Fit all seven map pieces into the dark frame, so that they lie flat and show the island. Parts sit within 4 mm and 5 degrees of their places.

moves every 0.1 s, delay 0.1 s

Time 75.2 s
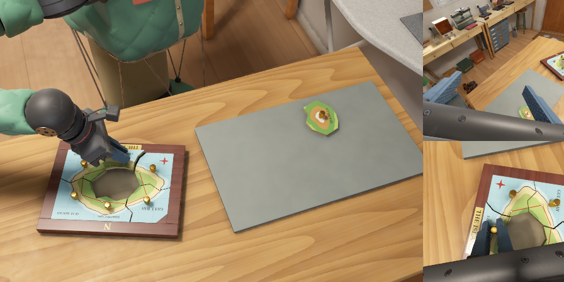C556 R452720383548587511534494406012e301680394 L595616418478546414419540542110e637676551

R499503501503500505500
R499502501502500503500
hold
hold
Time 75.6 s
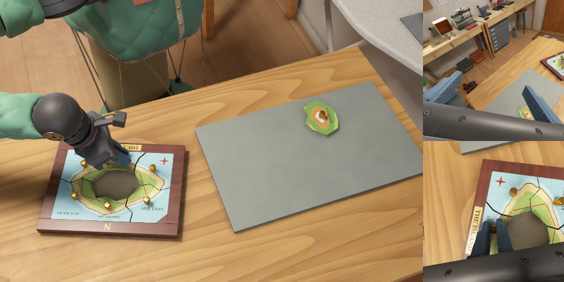C556 R453722383542589515534499406012e304678390 L595616418478546414419540542110e637676551

hold
R499499501500500501520
hold
hold
hold
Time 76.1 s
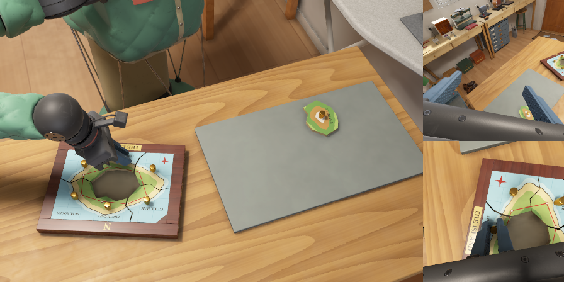C556 R452722383542590515534500406032e304678390 L595616418478546414419540542110e637676551

hold
hold
R501493501
R502484502500501499500
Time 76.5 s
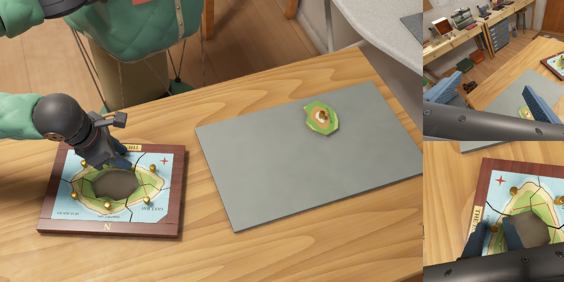C556 R453721383542590515534500406032e305677390 L595616418478547414419540542110e637676551

R509475504500504499500
R520470507500509500500e519477483
R531472511500513500500
R539478513500517499500
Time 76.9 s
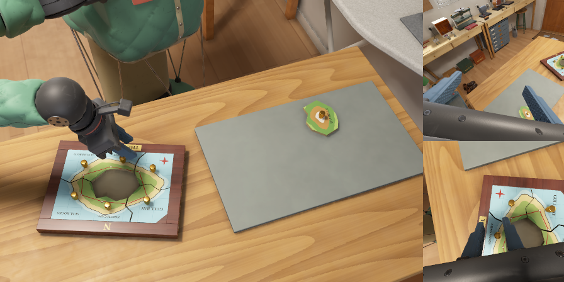C556 R460711385544589510523500403032e311670385 L594616418478547414419540542110e637676551

R543488514500519499500
R543493514500519499500e547466470
R543496514500519499500e550464471
R542497514500520498500e554465474
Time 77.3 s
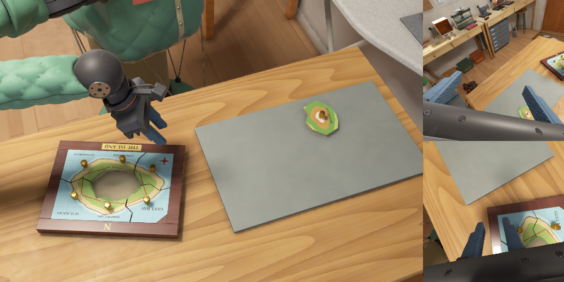C556 R476708389546589500500500400032e323660376 L595616417478547414419540542110e637676551

R543499515500520498500e560464475
R543499515500520499500
R543498514500520499500
R542498514499520499500
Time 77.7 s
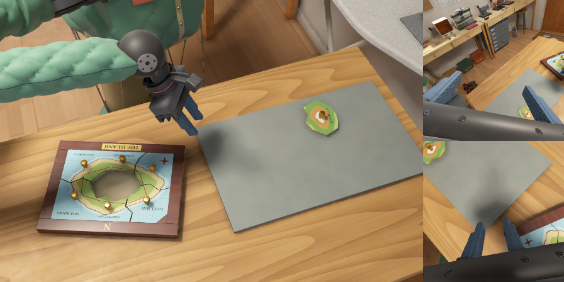C556 R496707396544588485468500405032e354641364 L595616418478546414419540542110e637676551

R541499514499520498500e572471487
R541498514499520498500e574472491
R541498514500519499500e574475495
R541498514500519499500e576479499
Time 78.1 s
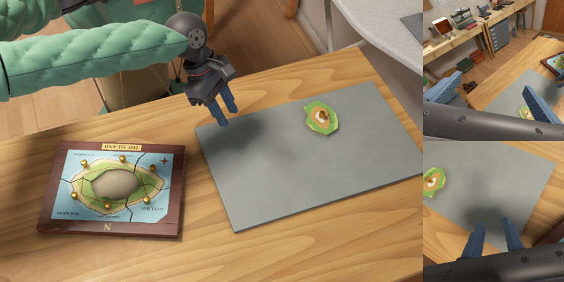C556 R512707401540587473445500416032e376632361 L595616418478546414419540542110e637676551

R541498514499520499500e576482503
R540498514499520499500e574484507
R540499514499520499500e572486510
R539498513499519499500e568489513
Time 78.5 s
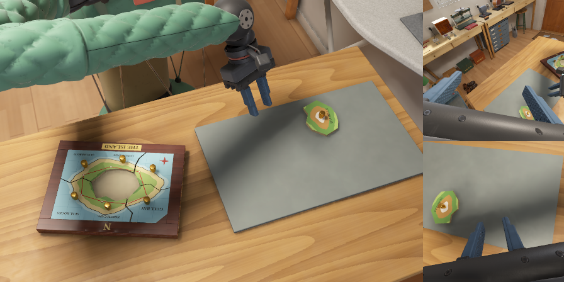C556 R530707407532587462424500435032e407622363 L595616418478546414419540542110e637676551

R539498514499519499500e569492516
R539499514499519499500e565495517
R540499515499520499500e565497520
R540499515499520499500e563500522
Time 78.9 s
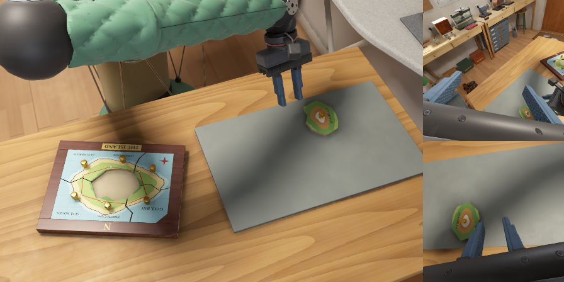C556 R549707413519586453407500462032e441616372 L595616418478546414419540542110e637676551

R536501514499518499500e557503522
R532507513499516499500
R524512509499512500500
R514515505499507500500
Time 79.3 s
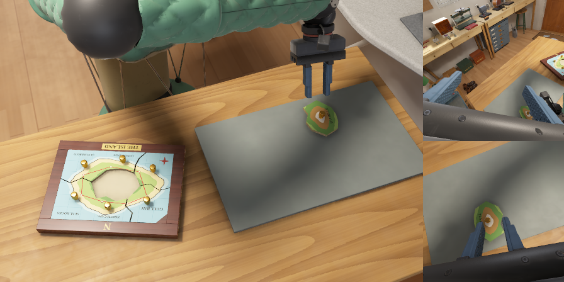C556 R562710418508586449401500483032e457616379 L595616418478546414419540542110e637676551

R504511502500503499500
R500505501
hold
hold
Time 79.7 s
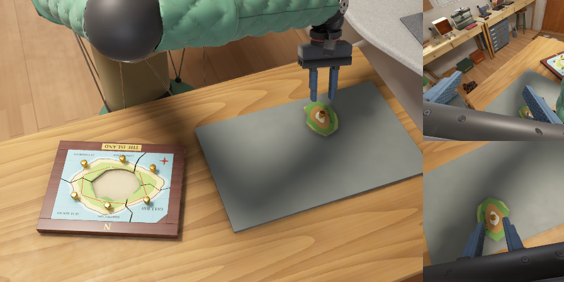C556 R565714419506585448401500488032e464619381 L595616418478546414419540542110e637676550

R499499501
hold
R499500500
R500504495
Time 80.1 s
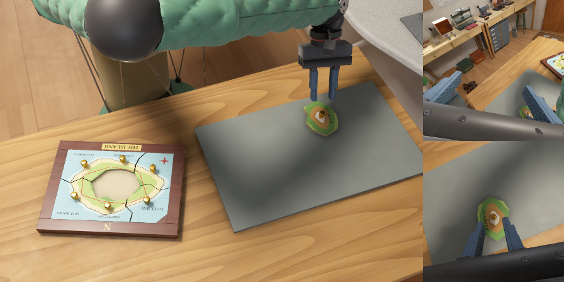C556 R565714419506585448401500488032e464619381 L595616418478546414419540542110e637676551

R501509491
R501515488
R501518488
R500514491
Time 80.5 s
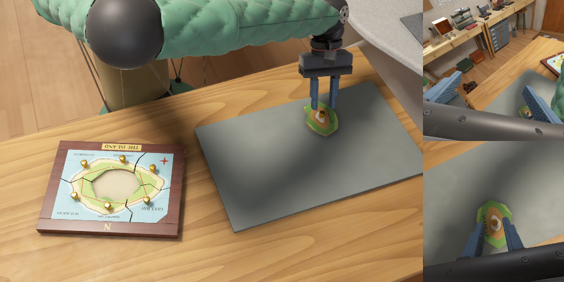C556 R566720414506585448401500488032e465623379 L595616418478546414419540542110e637676550

R500508495
hold
R499500500
R499499501500500500468
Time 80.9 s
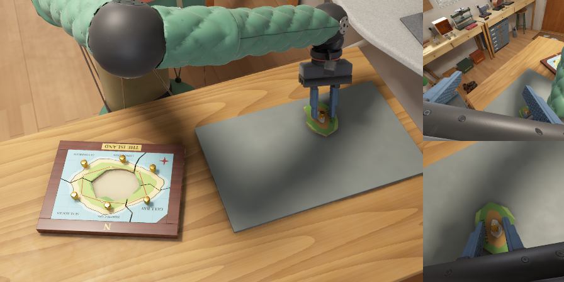C556 R566723413506585448401500488032e465625378 L595616418478546414419540542110e637676551

hold
hold
hold
R498498500
hold
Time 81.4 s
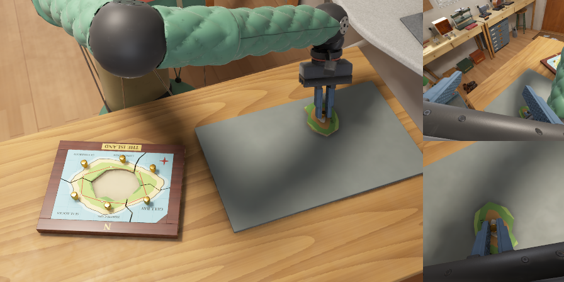C556 R566723413506585448401500488012e465625378 L595616418478546414419540542110e637676551

hold
hold
R498490500500499500500e500498501
R495480498500498500500e494492501
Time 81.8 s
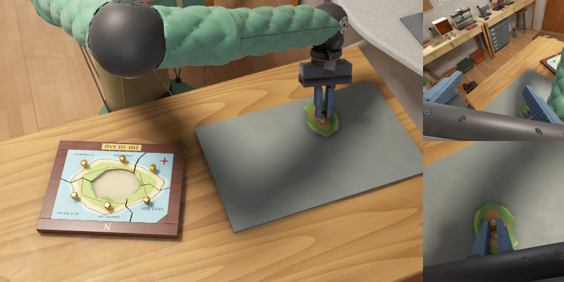C556 R566722413506585448401500487012e465624379 L595616418478546414419540542110e637676551

R486471495500496499500
R475469491500493499500
R463474485499488499500
R456482481499485499500
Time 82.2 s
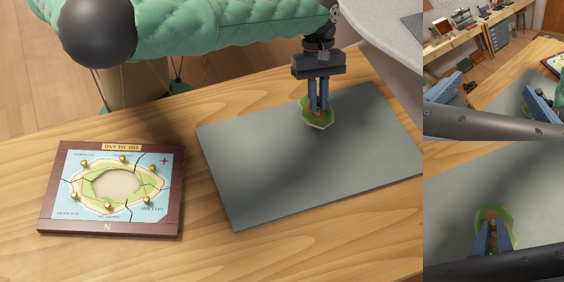C556 R559712410511585449402501479012e456619377 L595616418478546414419540542110e637676550

R452491480499484499500e438501478
R451496481499484499500e436505479
R451498481499484499500e433510480
R451498481500484499500e429515482
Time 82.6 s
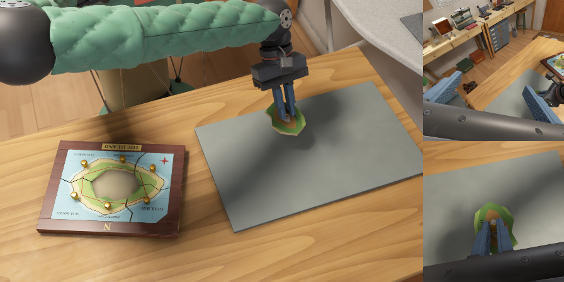C556 R537709401526584452411502454012e421618366 L595616418478546414419540542110e637676551

R450499481500483498500e424518485
R450498481500483498500e421522489
R451498481500484498500e420526493
R450499481500484499500e417530498
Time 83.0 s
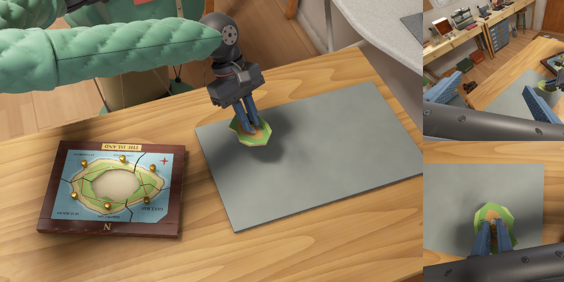C556 R517709392540583460425504434012e386626362 L595616418478546414419540542110e637676551

R451499482500484499500e418532504
R450499482500483498500e415535511
R450498482500483498500e416539516
R451498482500484498500e421542521
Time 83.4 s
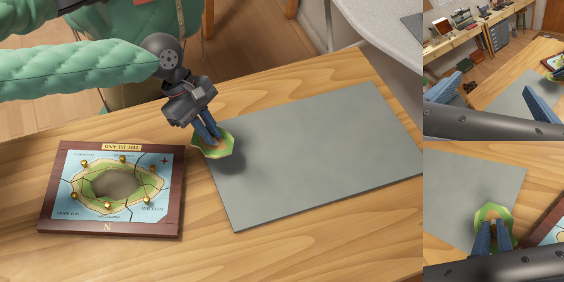C556 R497708385550582471443506418012e350640366 L595616418478546414419540542110e637676551

R449499481500483499500e423546527
R450499482500483499500e430547531
R451499483501484499500e437548533
R451499483501484499500e444547535
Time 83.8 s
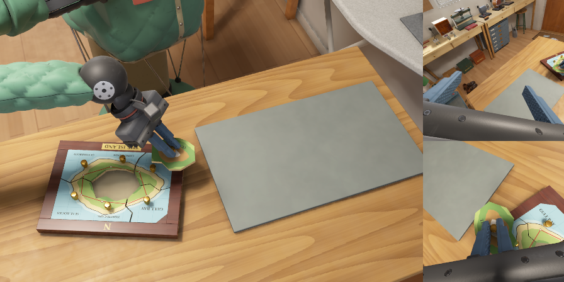C556 R478708378556581483462507408012e325655376 L595616418478546414419540542110e637676551

R451499482500483498500e451546537
R452500483500483498500
R457507486500485499500
R466514489500488500500
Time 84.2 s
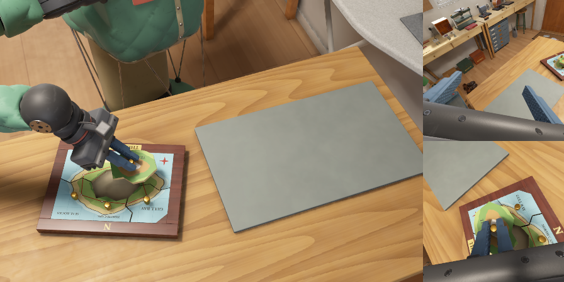C556 R456710370561579499487509401012e299680395 L594616418478546414419540542110e637676551

R479517493500493500500
R491515498500497500500
R498509500
hold
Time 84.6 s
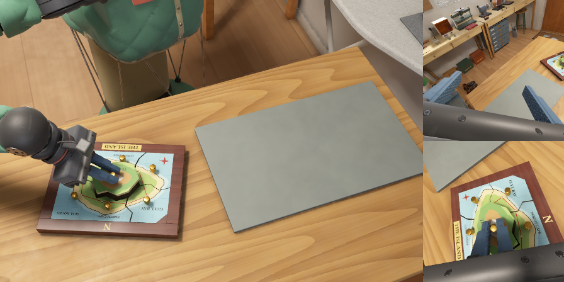C556 R450716367562579503494509401012e296685400 L595616417478547414419540542110e637676551

hold
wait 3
R501498502
hold
R501498502
